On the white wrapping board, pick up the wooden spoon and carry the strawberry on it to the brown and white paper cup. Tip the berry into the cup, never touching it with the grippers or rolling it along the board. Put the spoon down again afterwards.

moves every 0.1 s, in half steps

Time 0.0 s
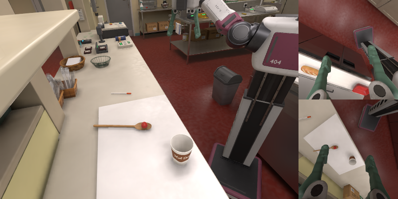C535 R529542412500600500586500449100e552503468 L678572328500600500414500551100e732503349

R500500500500500500460
R496502499500498500460
R490508498500494500460
R480516496500488502460
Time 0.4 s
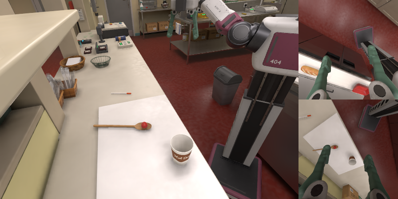C535 R528543412500600500588500452088e551504467 L678572328500600500414500551100e732502349

R470522496502482502460
R460530494502474502460
R452538493502468502461
R447542492501466504500
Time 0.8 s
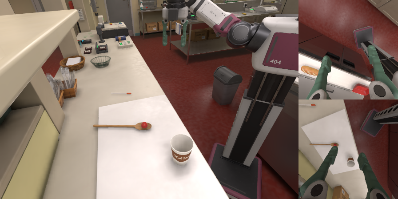C535 R519550410499600501596502471053e543512466 L678572328500600500414500551100e732503349

R444546493503464505500
R447548492503464505500
R447548490501464506500
R447550492501464506500
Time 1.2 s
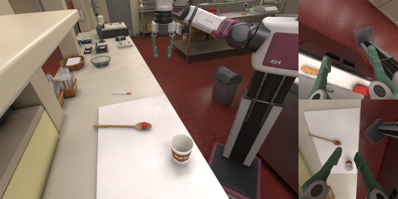C535 R507561409495600501600505498036e534524462 L678572328500600500414500551100e732503349

R449550492503464507500
R451550490501462506500
R451552489501462506500
R451554489502464509500
